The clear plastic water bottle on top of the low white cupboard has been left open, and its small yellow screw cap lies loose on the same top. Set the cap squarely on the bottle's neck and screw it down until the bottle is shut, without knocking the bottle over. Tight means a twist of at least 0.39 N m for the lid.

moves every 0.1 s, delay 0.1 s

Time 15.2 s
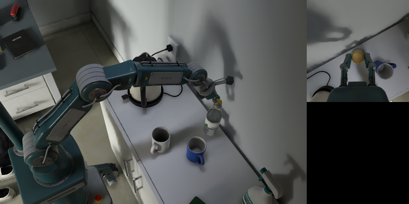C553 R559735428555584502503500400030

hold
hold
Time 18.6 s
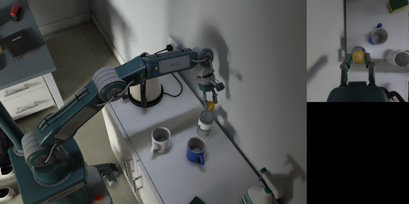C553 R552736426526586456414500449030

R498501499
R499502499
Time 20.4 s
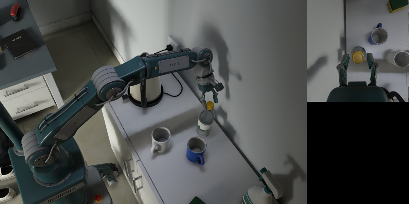C553 R551736426526586456414500449042

R500491498513501508500
R500490498515500509500
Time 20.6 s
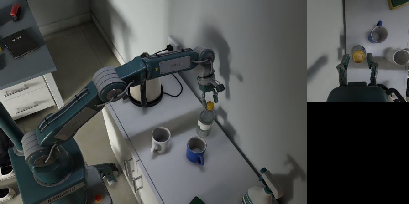C553 R552735426522590461413500450042

R500492498516500509500
R500494498516500509500
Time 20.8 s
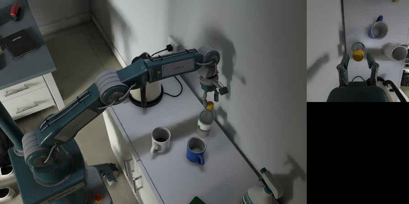C553 R552733425514596475413499450042

R500495498516500509479
R499497498516500509500
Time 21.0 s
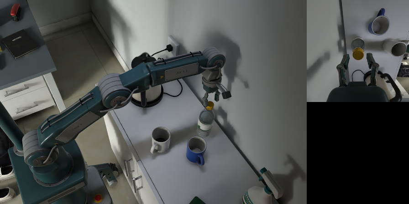C553 R552732425509598483414499450042

R499500498514500508500
R499500499509500505500
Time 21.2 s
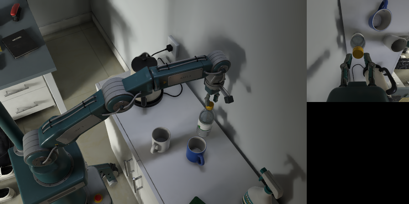C553 R552732425502600495414499450022

R500500499
hold
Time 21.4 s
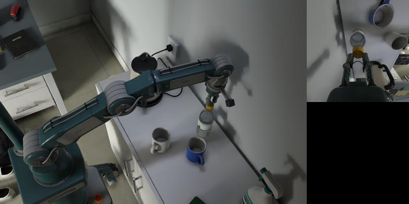C553 R552732425499600500414499449021

hold
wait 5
R498499500
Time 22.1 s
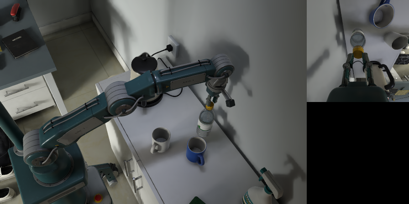C553 R552732425499600500414499450021

hold
R498498500
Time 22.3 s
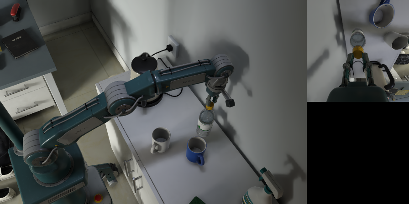C553 R552732425499600500414499450021

hold
hold
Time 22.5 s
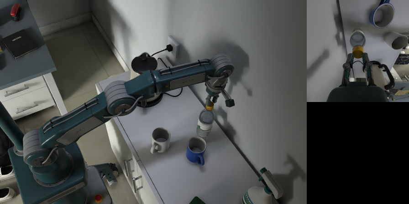C553 R552732425499600500414499450021

hold
R498502500
R498507500
